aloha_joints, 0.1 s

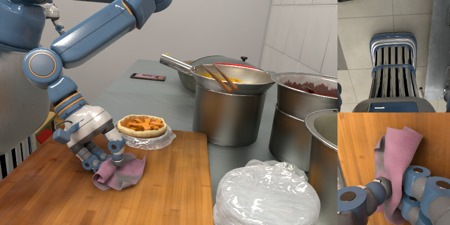R joints 97 65 -50 129 143 87 42, -254 -471 58, -13 -65 -75, 16 74 -66, 2, tips 0 -12 117, 16 12 119, -16 12 119. L joints -39 47 -18 101 -8 42 121, 447 -21 211, 0 0 -100, 0 -100 0, 115, tips 0 72 116, 15 -71 117, -15 -71 117. Torso joints 255. Camera -788 -607 360, 94 5 -34, 8 -99 8
[-0.674, 0.821, -0.311, 1.765, -0.134, 0.737, 2.117, 1.00, 0.000, 0.072, 0.116, 0.015, -0.071, 0.117, -0.015, -0.071, 0.117, 1.700, 1.129, -0.865, 2.249, 2.492, 1.513, 0.732, 0.01, 0.000, -0.012, 0.117, 0.016, 0.012, 0.119, -0.016, 0.012, 0.119, 0.255]

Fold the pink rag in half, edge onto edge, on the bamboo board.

[-0.674, 0.820, -0.310, 1.765, -0.134, 0.738, 2.117, 1.00, 0.000, 0.072, 0.116, 0.015, -0.071, 0.117, -0.015, -0.071, 0.117, 1.665, 1.096, -0.913, 2.245, 2.404, 1.424, 0.782, 0.24, 0.000, -0.025, 0.116, 0.015, 0.025, 0.118, -0.015, 0.023, 0.117, 0.255]
